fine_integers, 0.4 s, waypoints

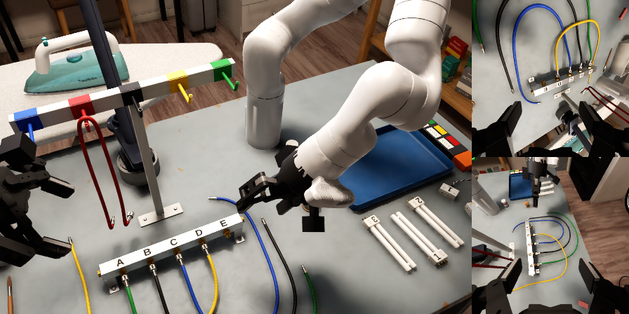R 338 -177 344, 20 63 -75, 95 -31 -1, 85. L 360 125 181, -31 -43 -85, -15 -86 49, 85. Camera 713 -136 779, -59 34 -73, 51 86 -1
33776,-17719,34376,-21017,-15268,-7912,8529,35980,12519,18086,26149,-3054,-3728,8538

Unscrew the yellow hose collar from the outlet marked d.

33796,-17719,34385,-21014,-15268,-7919,8539,34811,7801,18184,26301,-2358,-3760,8540
